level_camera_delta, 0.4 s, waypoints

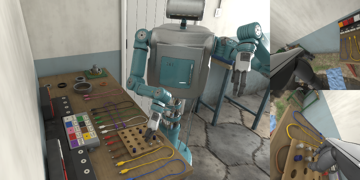R 79 686 756, -34 94 4, -20 -3 -98, 13, tips 15 27 125, 16 67 125, 6 43 74. L 413 363 705, 0 100 0, 30 0 95, 96, tips 15 12 123, 21 -106 124, 4 -106 125. Base. Camera 1578, 1 49 87, 100 -3 0

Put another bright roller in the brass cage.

R504512498501501500499t500502500i500500500m500500500 L500500500 B500500500
